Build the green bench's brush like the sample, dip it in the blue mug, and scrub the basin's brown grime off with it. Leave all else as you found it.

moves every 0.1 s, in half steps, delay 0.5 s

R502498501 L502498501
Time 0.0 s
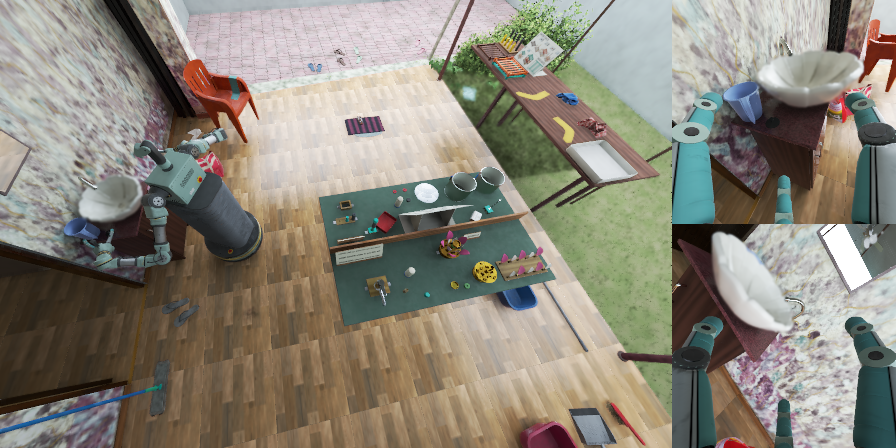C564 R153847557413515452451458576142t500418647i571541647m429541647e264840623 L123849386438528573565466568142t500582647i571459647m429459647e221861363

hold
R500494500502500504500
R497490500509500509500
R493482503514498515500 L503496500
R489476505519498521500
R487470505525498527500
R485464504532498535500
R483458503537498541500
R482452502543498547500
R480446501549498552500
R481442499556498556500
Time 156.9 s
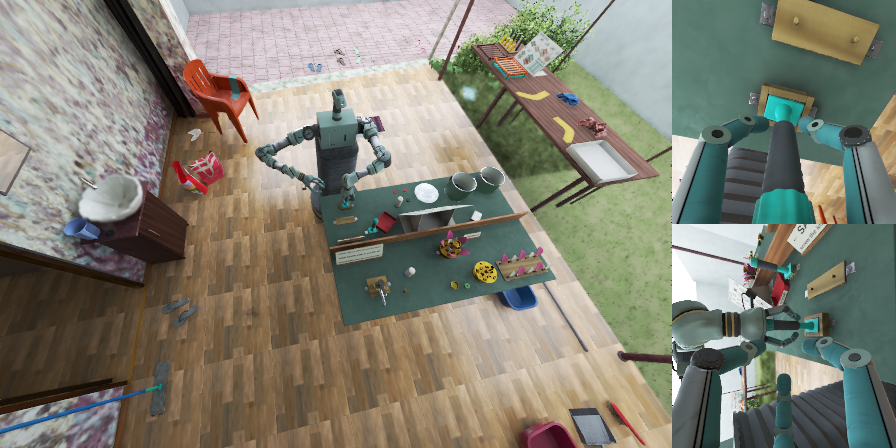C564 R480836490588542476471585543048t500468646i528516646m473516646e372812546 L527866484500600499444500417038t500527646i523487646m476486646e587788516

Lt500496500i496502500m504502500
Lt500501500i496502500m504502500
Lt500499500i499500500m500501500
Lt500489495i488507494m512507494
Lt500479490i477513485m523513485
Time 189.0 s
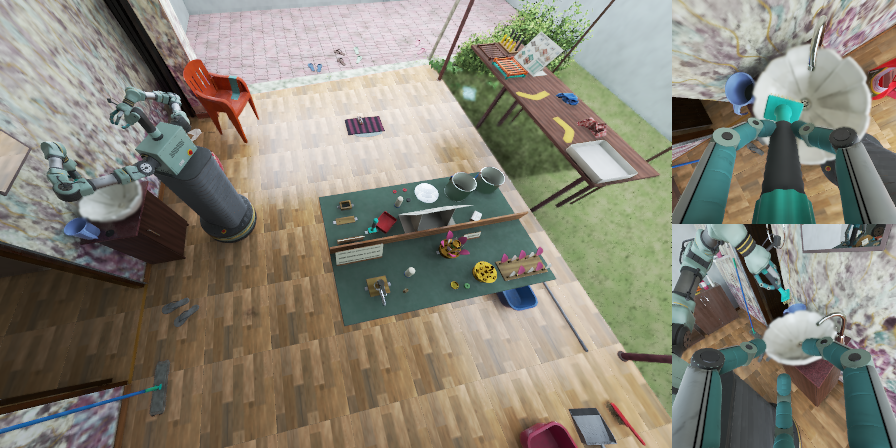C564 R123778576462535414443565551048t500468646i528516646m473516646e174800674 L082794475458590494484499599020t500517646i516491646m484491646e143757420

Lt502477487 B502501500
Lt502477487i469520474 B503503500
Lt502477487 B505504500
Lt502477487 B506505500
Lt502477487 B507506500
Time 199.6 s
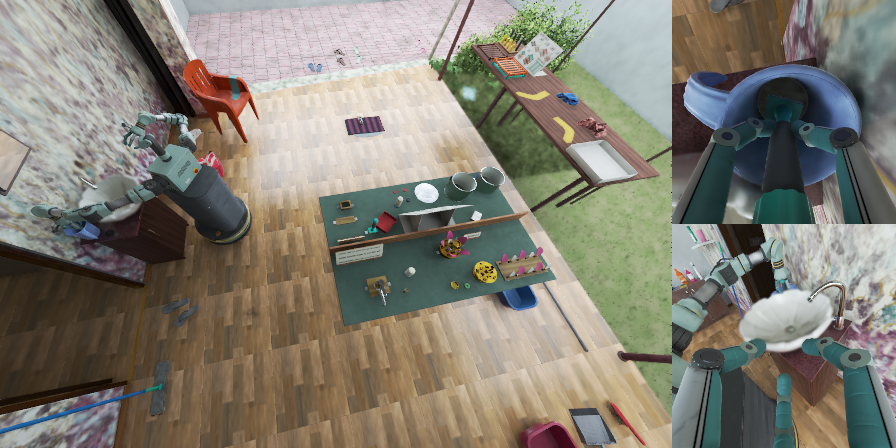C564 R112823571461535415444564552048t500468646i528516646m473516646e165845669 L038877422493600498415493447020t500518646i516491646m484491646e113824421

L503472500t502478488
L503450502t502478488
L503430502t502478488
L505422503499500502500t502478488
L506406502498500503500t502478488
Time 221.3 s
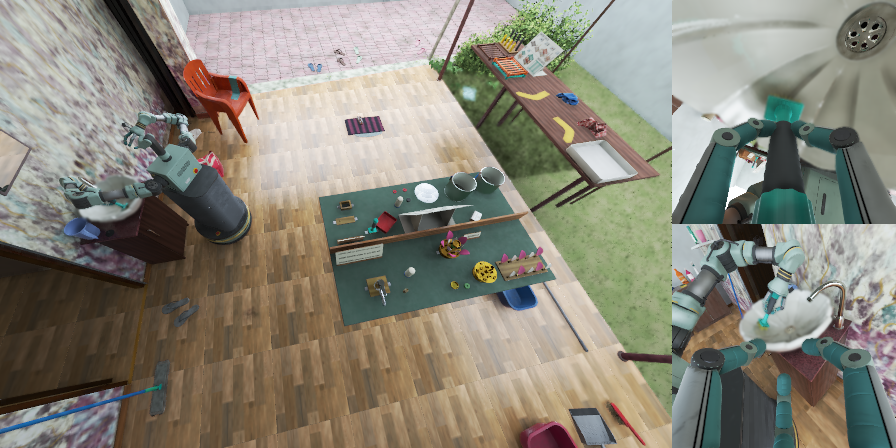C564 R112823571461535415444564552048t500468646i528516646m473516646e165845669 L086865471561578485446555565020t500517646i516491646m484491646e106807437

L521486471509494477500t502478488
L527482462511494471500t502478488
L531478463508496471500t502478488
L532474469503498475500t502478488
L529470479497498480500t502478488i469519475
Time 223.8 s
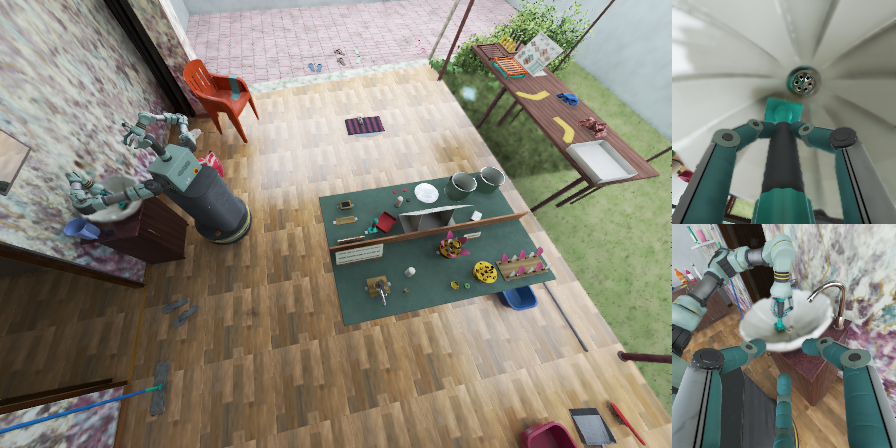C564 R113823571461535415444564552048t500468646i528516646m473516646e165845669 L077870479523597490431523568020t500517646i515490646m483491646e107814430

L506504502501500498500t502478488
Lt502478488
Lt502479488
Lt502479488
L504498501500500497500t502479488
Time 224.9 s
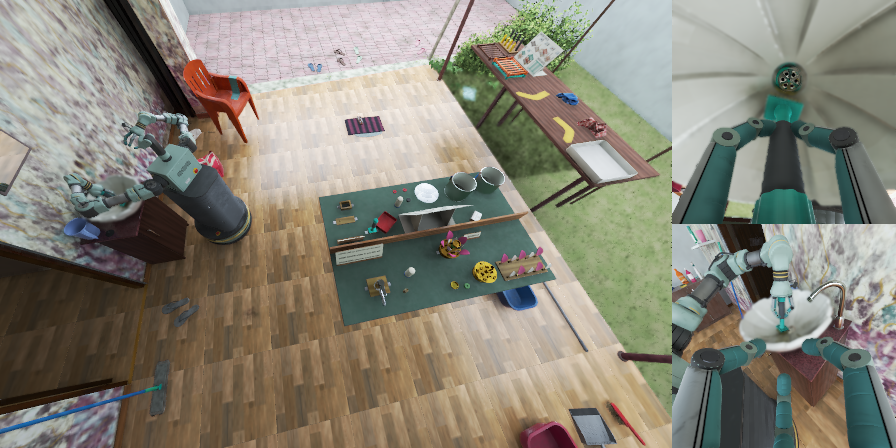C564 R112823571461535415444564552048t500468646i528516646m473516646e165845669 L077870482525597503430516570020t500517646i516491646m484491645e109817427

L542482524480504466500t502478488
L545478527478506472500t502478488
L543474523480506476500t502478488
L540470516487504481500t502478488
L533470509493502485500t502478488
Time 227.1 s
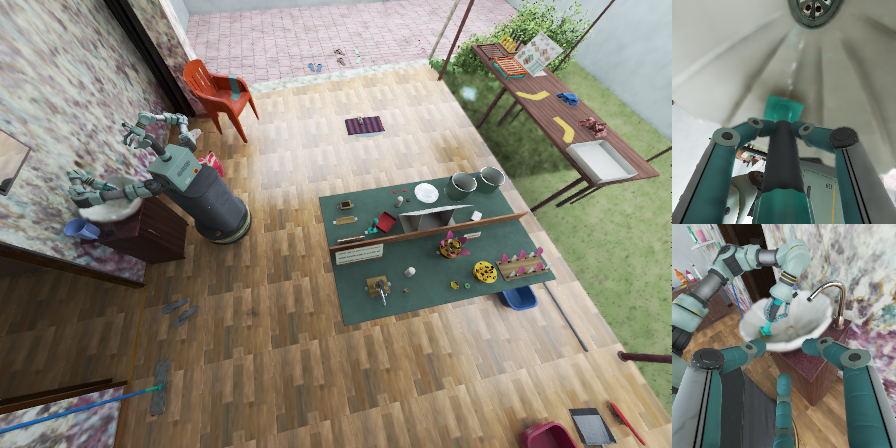C564 R112823571461535415444564552048t500468646i528516646m473516646e165845669 L090865487561579489445551566020t500517646i516491646m484491646e101812440

L541468514491502481500t502479488
L534468507496500485500t502479488
L523476502t502479488
L512488501499500494500t502478488
Lt502478488
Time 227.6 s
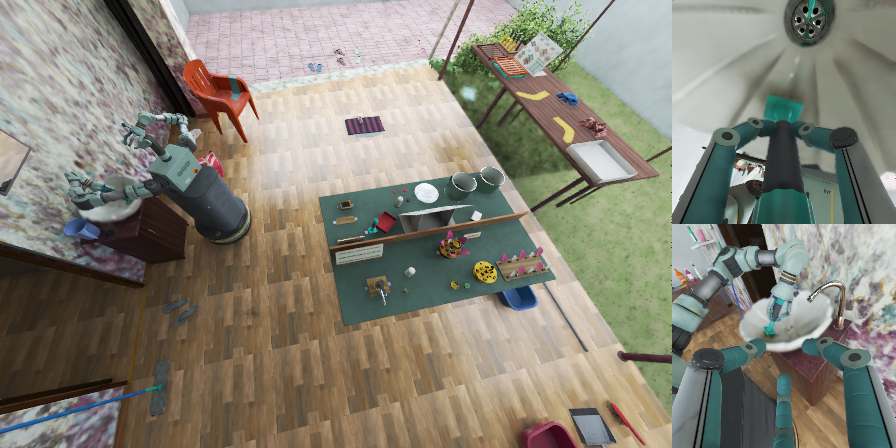C564 R112823571461535415444564552048t500468646i528516646m473516646e165845669 L088866486559580491444548567020t500517646i516491646m484491646e102813439

Lt502479488
Lt502479488
Lt502479488
L501498498t502479488
L494508498499500504500t502479488
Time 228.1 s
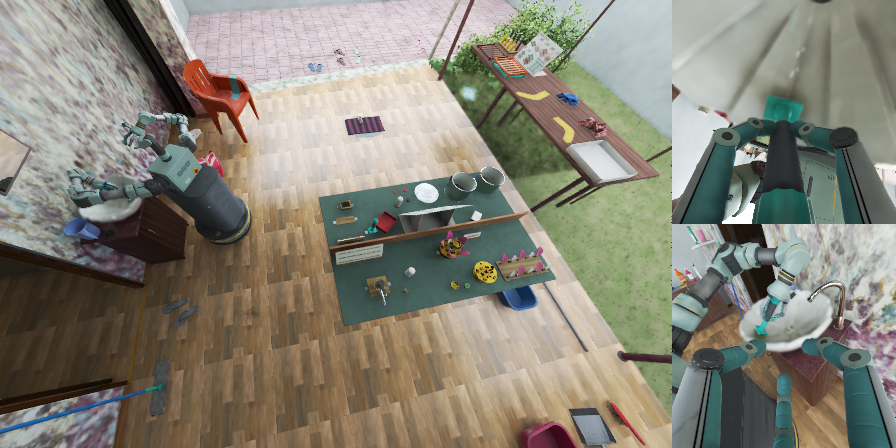C564 R113823571461535415444564552048t500468646i528516646m473516646e165845669 L095861487567573487450557565020t500517646i516491646m484491646e101810441

L484520498500500510500t502479488
L473526493504500515500t502479488m527510483
L465526487510498517500t502479488
L464520482515496520500t502479488
L468514483516496519500t502479488
L490504493506498509500t502479488
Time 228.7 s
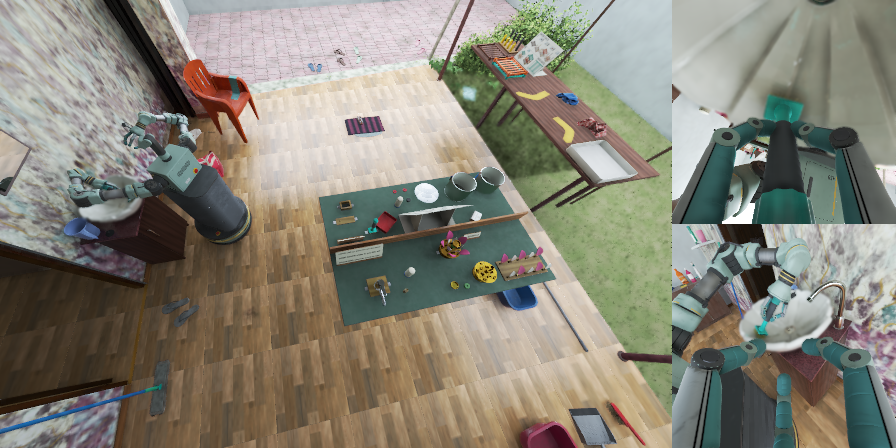C564 R112823571461535415444564552048t500468646i528516646m473516646e165845669 L093863487565575487449556565020t500517646i516491646m484491646e101811441

L514494508495502494500t502479488
L536482518485504482500t502479488
L545476519485504480500t502479488
L542470513488502482500t502479488
L535468505496500485500t502479488
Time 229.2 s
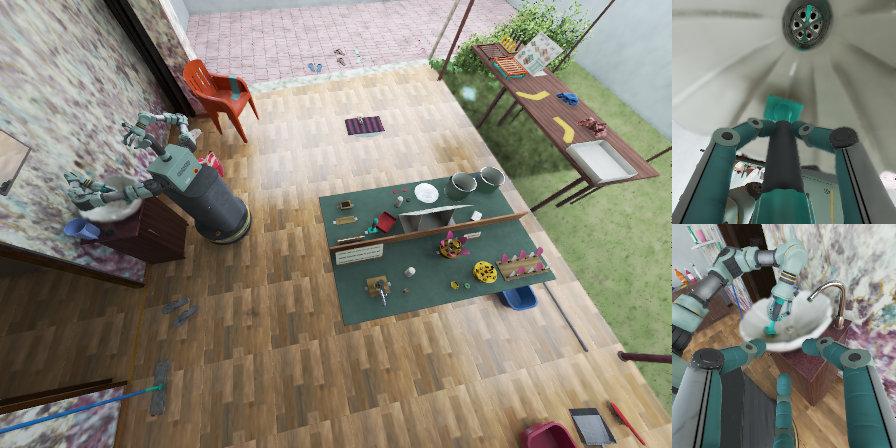C564 R112823571461535415444564552048t500468646i528516646m473516646e165845669 L086867485556583495441543568020t500517646i516491646m484490646e102814438

L524476500498500489500t502479488
Lt502479488
Lt502479488
Lt502479488
Lt502479488
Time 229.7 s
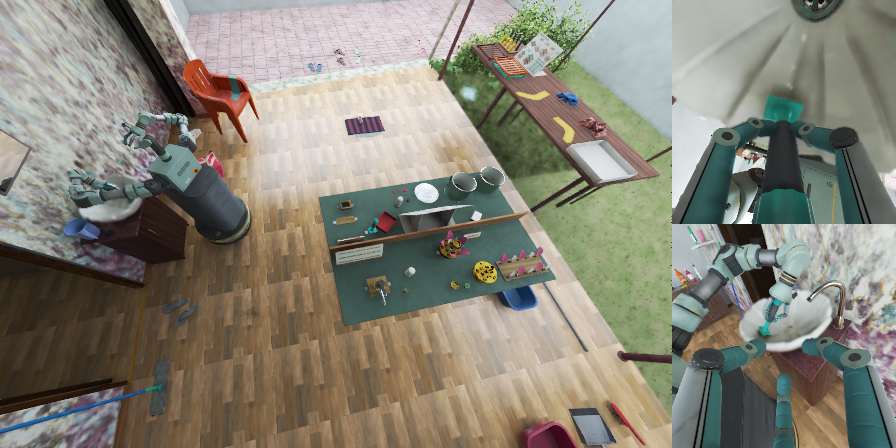C564 R112823572461535415444564552048t500468646i528516646m473516646e165845669 L093863487564576487448555565020t500517646i516491646m484490646e101811441

L502500501t502479488
L494508501502500504500t502479488
L486516500501500508500t502479488
L475524494505498513500t502479488
L468524490507498517500t502479488
L464522482515496520500t502479488
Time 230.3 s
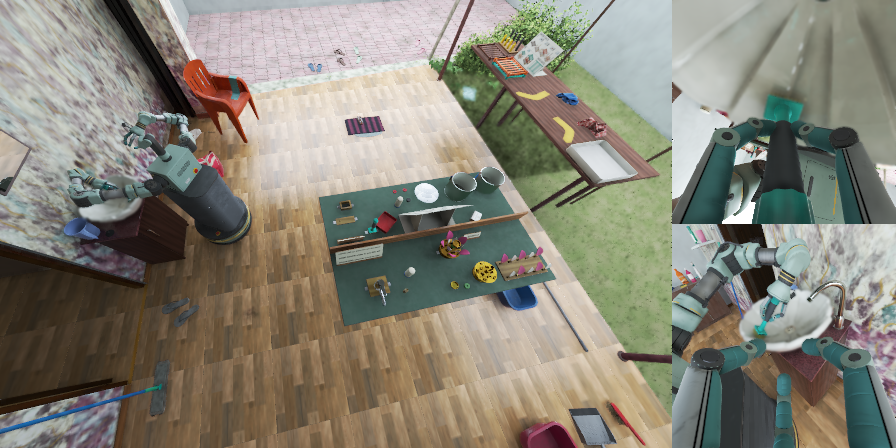C564 R112823571461535415444564552048t500468646i528516646m473516646e165845669 L095861487567573487450557565020t500517646i516491646m484490646e101810441

L462518478518496523500t502479488
L464514475521494522500t502479488
L471510479518494520500t502479488
L493504493507498507500t502479488
L514496508495502494500t502479488
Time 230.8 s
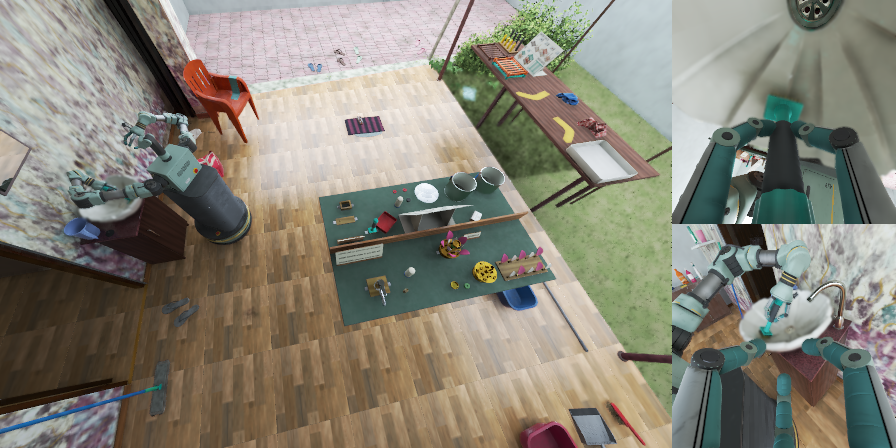C564 R112823572461535415444564552048t500468646i528516646m473516646e165845669 L090866487561579490445551566020t500517646i516491646m484490646e101812441

L534490521483506483500t502479488
L543484526477506477500t502479488
L548478522479506478500t502479488
L547474516485504480500t502479488
L540472509493502483500t502479488
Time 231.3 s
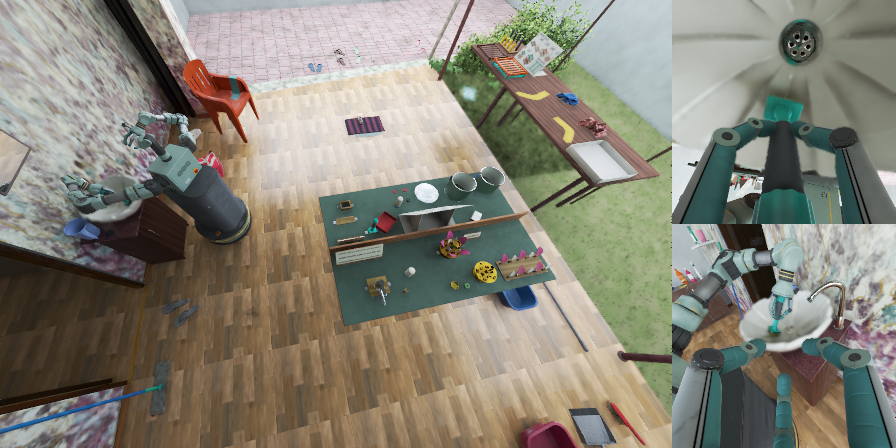C564 R112823571461535415444564552048t500468646i528516646m473516646e165845669 L084868483552586500438537569020t500517646i516491646m484490645e104815434

L531472505498500486500t502479488
L514488500500498493500t502479488
L496506499500500503500t502479488
L481520496503500510500t502479488
L470526494506500516500t502479488m527511483
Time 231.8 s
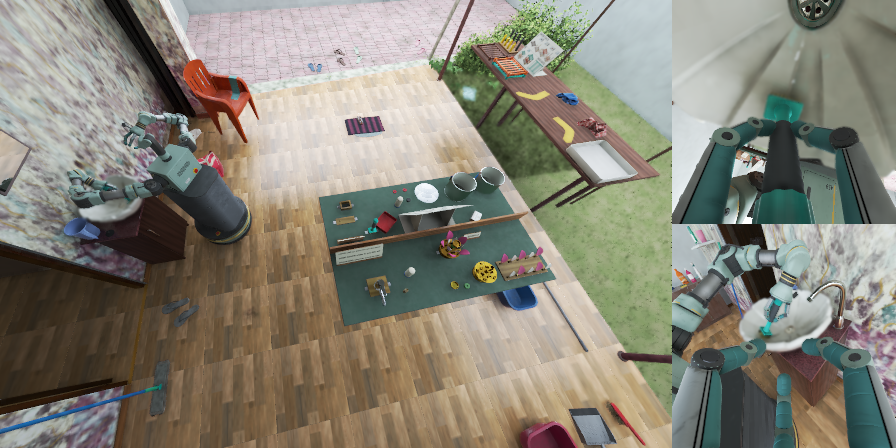C564 R112823572461535415444564552048t500468646i528516646m473516646e165845669 L092864487563577488447554566020t500517646i516491646m484490645e101812441

L464524485513496519500t502479488
L460520477518494523500t502479488
L459516471522494528500t502479488
L461512472521494532500t502479488
L468508483515496538500t502479488i470519475
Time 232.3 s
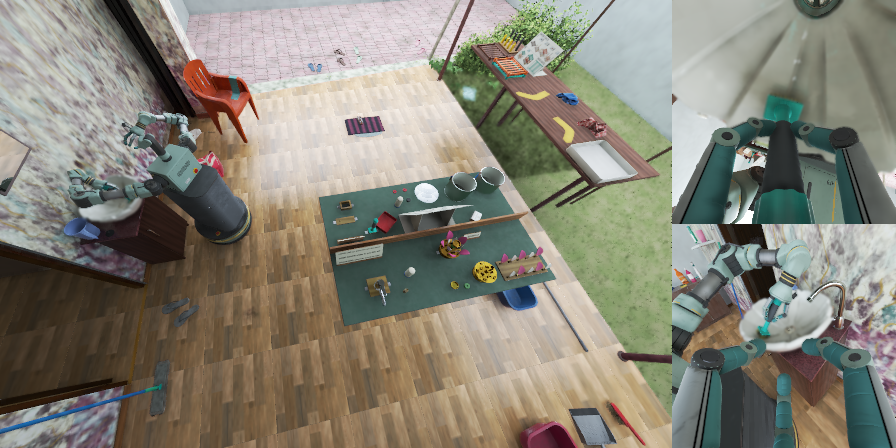C564 R112823572461535415444564552048t500468646i528516646m473516646e165845669 L091865487562577488447553566020t500517646i516491646m484490645e101812441

L475506490507498542500t502479488
L481506499501500540500t502479488
L483504500499500533500t502479488
L484494501499500522500t502479488
L486484500501500516500t502479488
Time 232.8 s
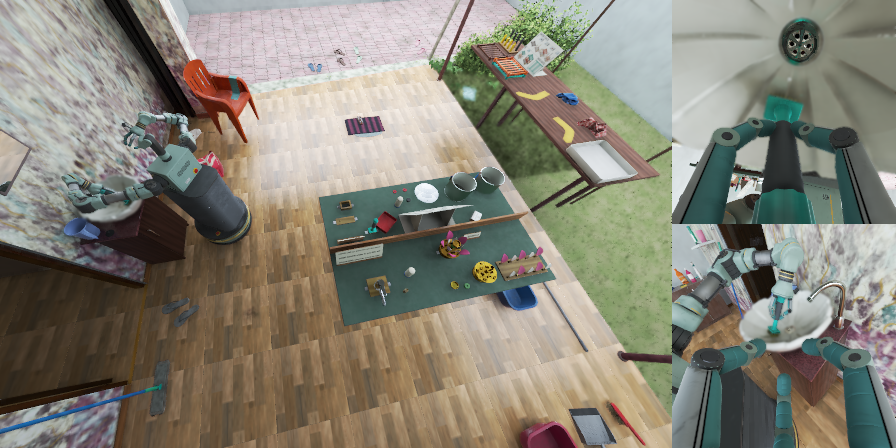C564 R112823571461535415444564552048t500468646i528516646m473516646e165845669 L082868483548588502436533570020t500517646i516491646m484490646e104815434

L489484505512498514500t502479488
L494492513522498513500t502479488
L502506514523498506500t502479488i469519475
L508512510514498500500t502479488
L508510506t502479488
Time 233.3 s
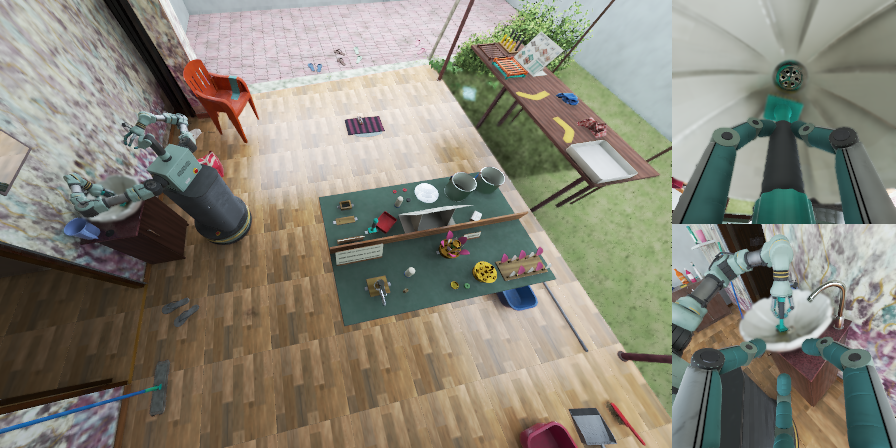C564 R112823571461535415444564552048t500468646i528516646m473516646e165845669 L077869482524597503430515570020t500517646i516491646m484490646e109817427

Lt502479488
Lt502479488
Lt502479488
Lt502479488
L504498501504500498500t502479488
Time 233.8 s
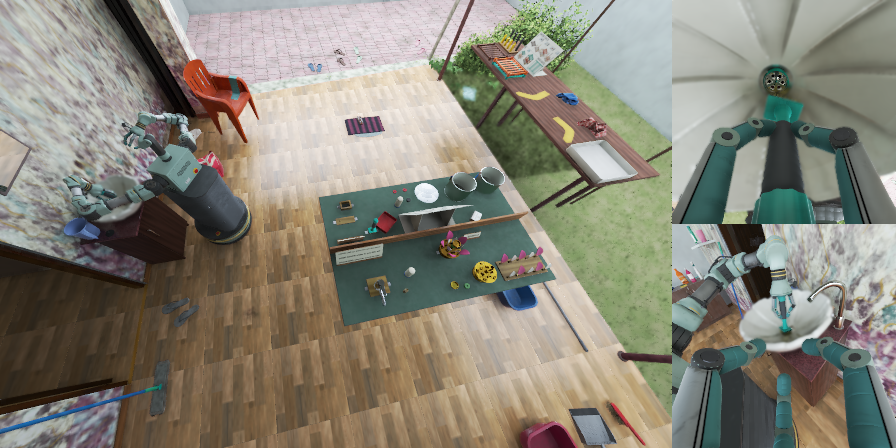C564 R112823571461535415444564552048t500468646i528516646m473516646e165845669 L076870484519597515428503570020t500517646i516491646m484490645e111821423

L509496504509500491500t502479488
L514492508514500483500t502479488
L519490511518500474500t502479488
L522490511523500467500t502479488
L530488509531498470500t502479488
L540484506535496478500t502479488
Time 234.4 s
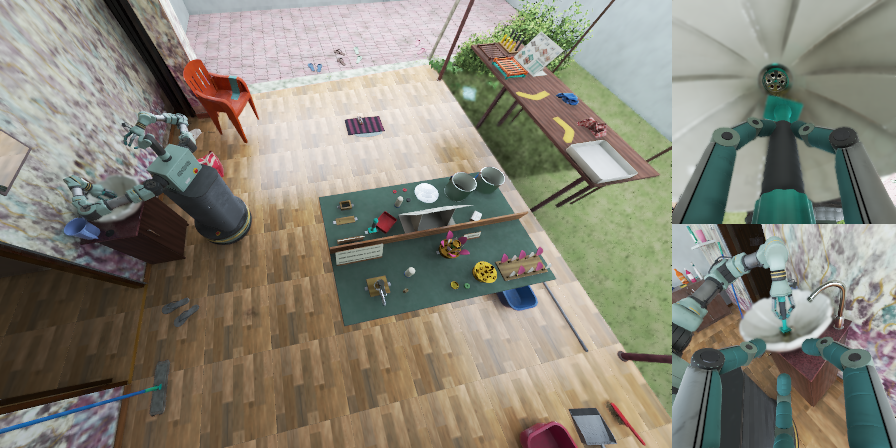C564 R112823571461535415444564552048t500468646i528516646m473516646e165845669 L076870485520597516428503570020t500517646i516491646m484490645e111821423

L549480503536494487500t502479488
L552478502533494491500t502479488
L549476507529496491500t502479488
L541472512523498492500t502479488
L531470515517500490500t502479488
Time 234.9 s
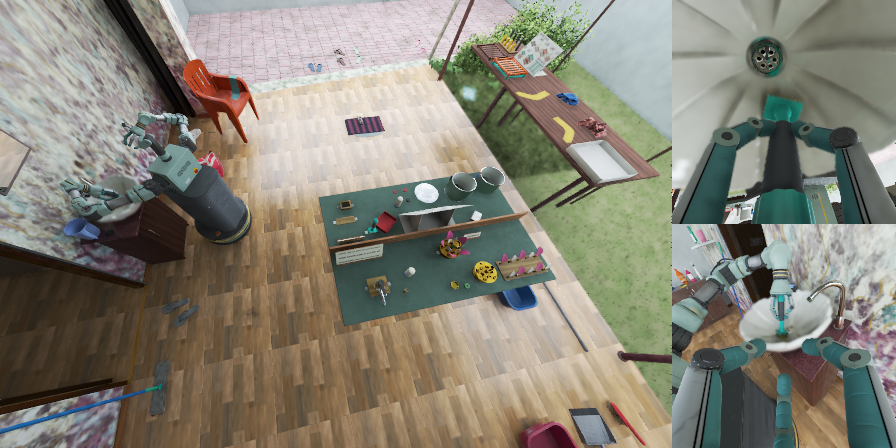C564 R112823571461535415444564552048t500468646i528516646m473516646e165845669 L081869487538587531429506570020t500517646i516491646m484490645e112825421

L525472513511500491500t502479488
L516480509t502479488
Lt502479488
Lt502479488
Lt502479488
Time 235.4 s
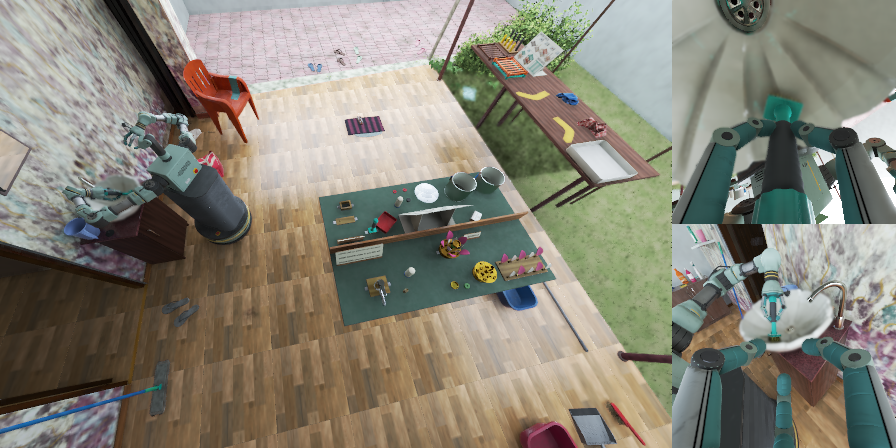C564 R113823571461535415444564552048t500468646i528516646m473516646e165845669 L091864489543575550427496568020t500517646i516491646m484490645e119830414

Lt502479488
Lt502479488
L495508497496500502500t502479488
L487520494493500507500t502479488
L474528489486502510500t502479488
L466526489481502509500t502479488
L461522492475504507500t502479488
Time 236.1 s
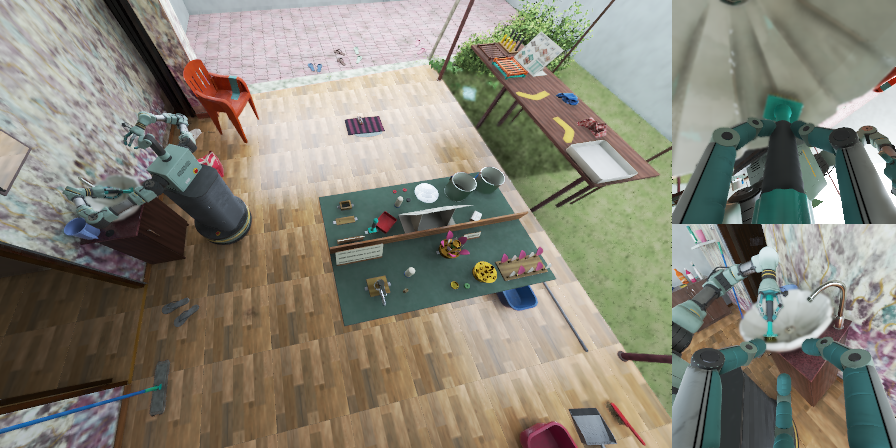C564 R112823571461535415444564552048t500468646i528516646m473516646e165845669 L094861490546571554427496568020t500517646i516491646m484490645e120830414

L465516497477504505500t502479488
L489504502490502503500t502479488
L518494503507498500500t502479489
L540484506520496497500t502479488
L547476509525496493500t502479488
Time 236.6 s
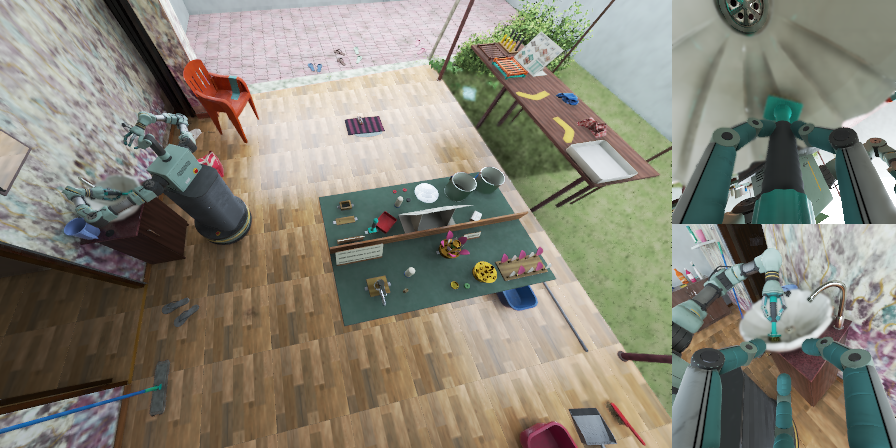C564 R112823571461535415444564552048t500468646i528516646m473516646e164845669 L088866488542579545428499569020t500517646i516490646m484490646e117829417

L544470514521498491500t502479488
L533468516514498490500t502479488
L521478512507500493500t502479488
L511488508t502479488
Lt502479488
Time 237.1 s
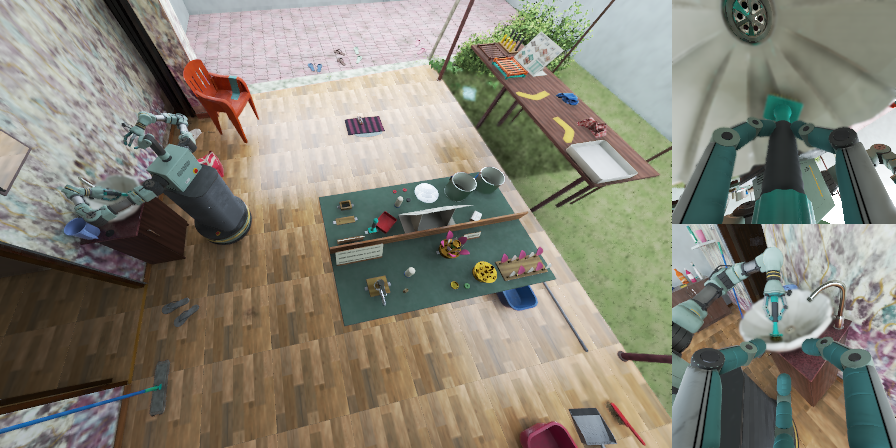C564 R112823571461535415444564552048t500468646i528516646m473516646e164845669 L089865488542578546428498569020t500517646i516491646m484490645e117829416

Lt502479488
Lt502479488
L504500501t502479488
L497508498497500500500t502479488
L490516493494500505500t502479488
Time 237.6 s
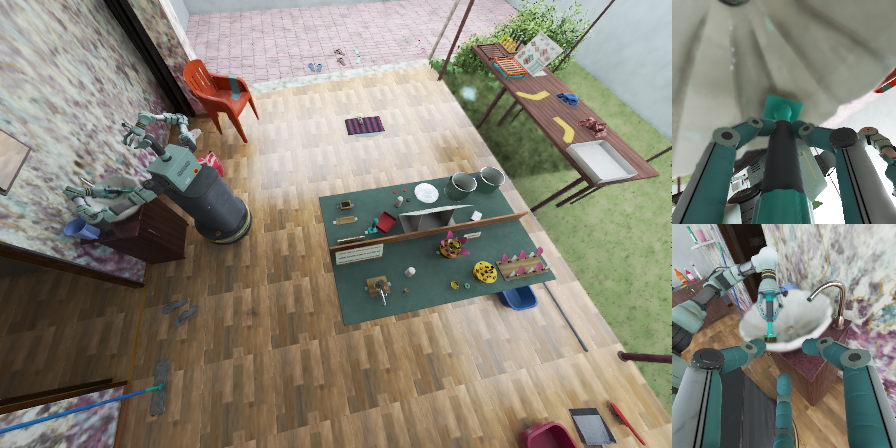C564 R112823571461535415444564552048t500468646i528516646m473516646e165845669 L094861491545572553427496568020t500517646i517491646m485490645e120830414

L478524489489500509500t502479488
L469526488483502510500t502479488
L460524491477504508500t502479488e464480533
L456520496471506506500t502479488e457470543
L456516501468506507500t502479489e453470550
L464512502471504506500t502479489e459478544
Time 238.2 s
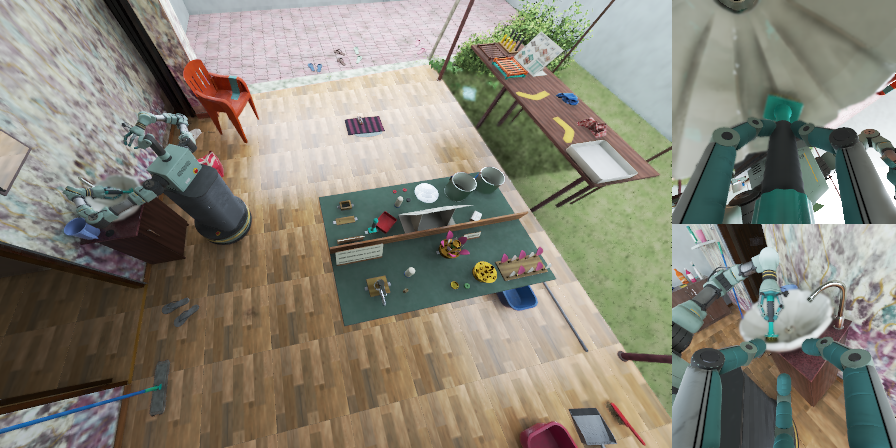C564 R112823571461535415444564552048t500468646i528516646m473516646e165845669 L092862490544573552427496568020t500517646i516491646m484490645e119830414

L490504500489502502500t502479488e482494519
L517494500508498499500t502479488e512508486
L539486500525496496500t502479488
L549482503531494495500t502479488
L550478509529494494500t502479488
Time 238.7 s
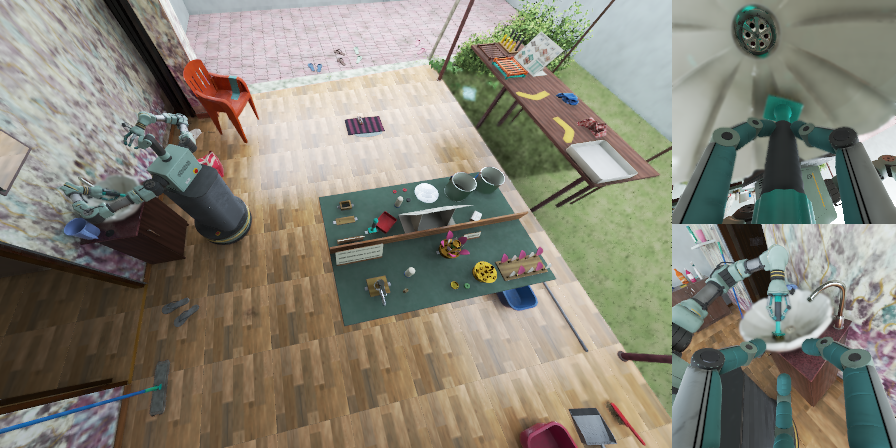C564 R112823571461535415444564552048t500468646i528516646m473516646e164845669 L083868488541584536429505570020t500517646i516491646m484490645e113826420

L547474513524496490500t502479488
L537472517517498490500t502479488m526511483
L528472515511500491500t502479489
L514488508505500496500t502479489
L498506499499500502500t502479488
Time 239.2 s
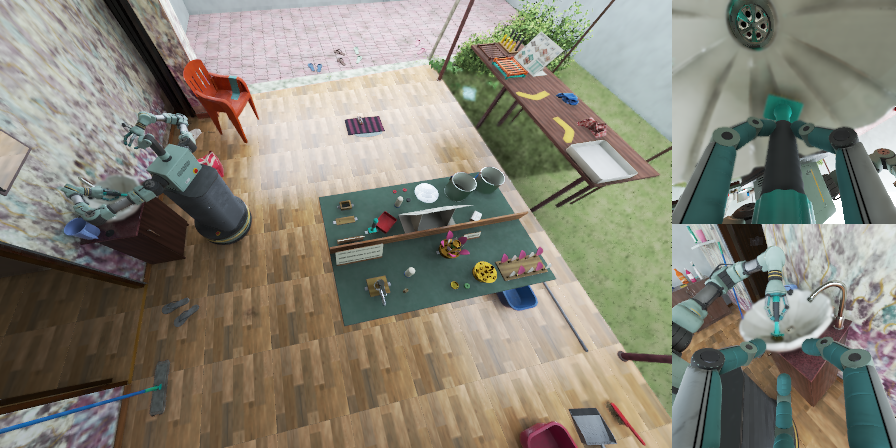C564 R113823571461535415444564552048t500468646i528516646m473516646e165845669 L088866488542578546428498569020t500517646i517491646m484490645e117829416

L484518491493502507500t502479488
L474524489487502508500t502479488i468518474
L463524491477504508500t502479488
L455520495470504508500t502479488
L451516500464506509500t502479489i469519475
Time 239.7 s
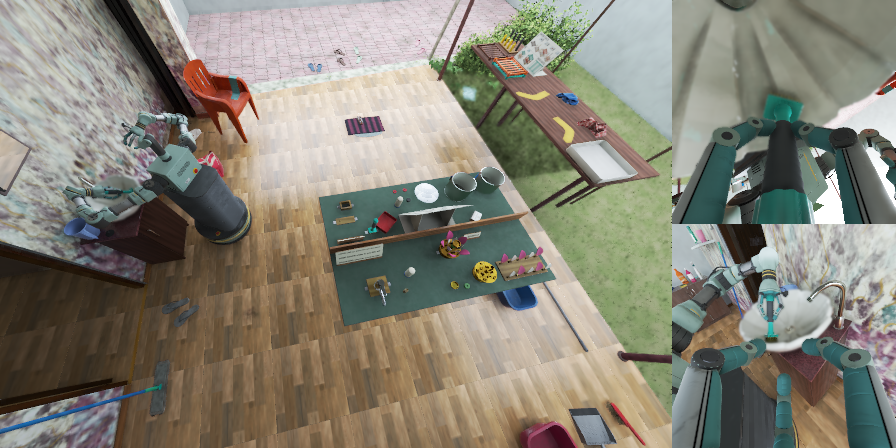C564 R112823571461535415444564552048t500468646i528516646m473516646e165845669 L093862490545573552427496568020t500517646i516491646m484490645e120830414

L454514499464506513500t502479489
L465510497467504523500t502479489
L476506493471500531500t502479488
L484506491477500533500t502479488
L485504490482500529500t502479488
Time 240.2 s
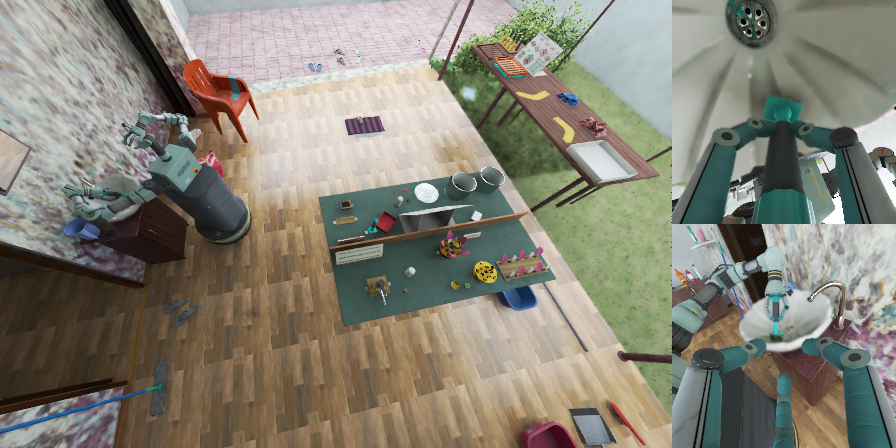C564 R112823571461535415444564552048t500468646i528516646m473516646e165845669 L085867488542581540428502570020t500517646i516490646m484490645e115828418

L485494490486500520500t502479488
L487484491492500514500t502479488i467520472
L488484499503498517500t502479488i469519474
L490492508514498522500t502479488
L495504511515498518500t502479489i469519475
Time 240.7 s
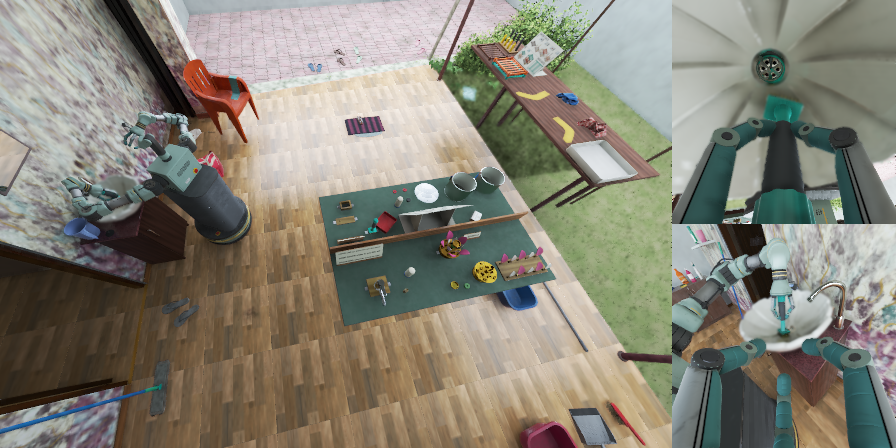C564 R113823571461535415444564552048t500468646i528516646m473516646e165845669 L078870486524595519429504570020t500517646i516490646m484491645e111823423

L500512510511498508500t502479489
L504510508t502479488
Lt502479488
Lt502479489
Lt502479489
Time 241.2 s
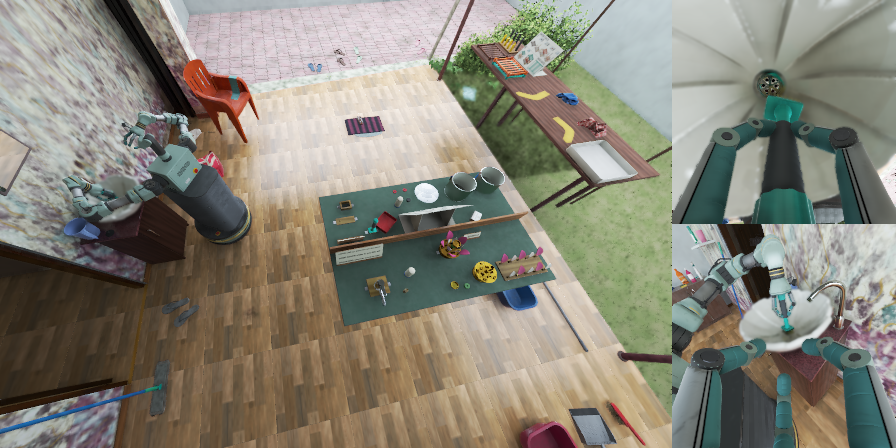C564 R112823571461535415444564552048t500468646i528516646m473516646e165845669 L074869485511597521428494569020t500517646i516490646m484491645e113823421

Lt502479489
L503498502503500500500t502479489
L507496507511500495500t502479489
L508492513520500489500t502479489
L512490518530500485500t502479489
L511490522535500481500t502479488
L509488526533502477500t502479488
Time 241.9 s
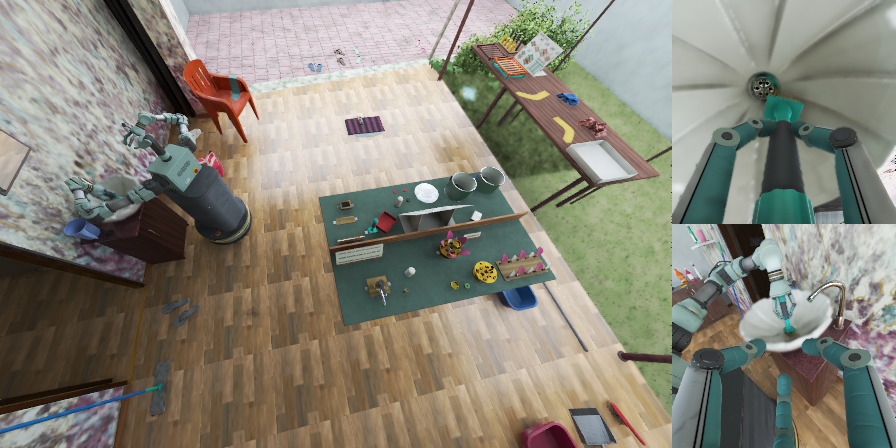C564 R112823571461535415444564552048t500468646i528516646m473516646e165845669 L074870486510597524428490568020t500517646i516490646m484491645e114825420

L505486535528504471500t502479488e479506519
L502482543520506468500t502479489
L503478548516506467500t502479489
L505476548512504472500t502479489
L510474544512504479500t502479489
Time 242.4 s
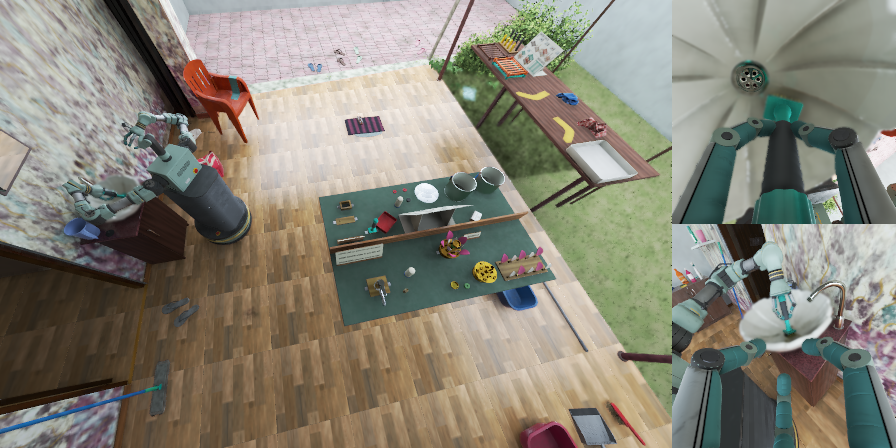C564 R112823571461535415444564552048t500468646i528516646m473516646e165845669 L076869490517591539427486567020t500517646i516491646m484490645e115828418

L513472534512502486500t502479488
L514472525511500491500t502479488
L510480517t502480489
Lt502480489
L504496505t502480489m527510484
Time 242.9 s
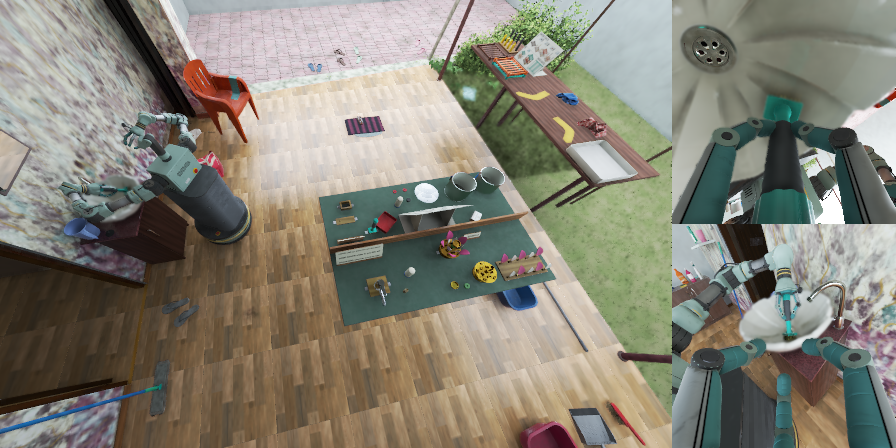C564 R112823571461535415444564552048t500468646i528516646m473516646e165845669 L076865499539576552426492567020t500517646i516491646m484490645e108828425

Lt502480489
Lt502480489
L503498502t502480488
L500506497498500503500t502480488
L496516488494500505500t502480489
